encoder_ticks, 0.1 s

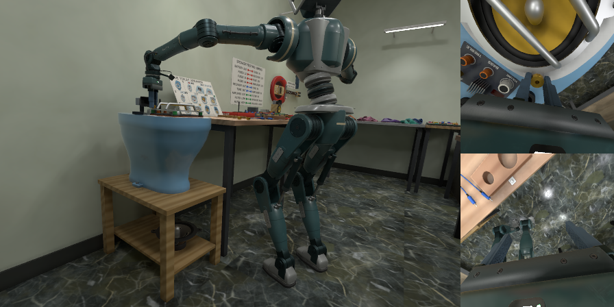R joints 57 66 -38 126 92 -115 55, 347 -297 1023, -1 0 -100, 0 -100 0, 110. L joints 54 83 -70 57 95 -75 -155, 347 687 854, 0 0 -100, -79 61 0, 25. Torso joints 392. Base. Camera -795 940 846, 84 -51 -18, -51 -86 5
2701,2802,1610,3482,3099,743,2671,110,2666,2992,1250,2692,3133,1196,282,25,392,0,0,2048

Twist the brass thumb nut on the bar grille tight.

2702,2802,1610,3482,3099,743,2671,110,2657,2993,1258,2695,3133,1197,533,40,392,0,0,2048
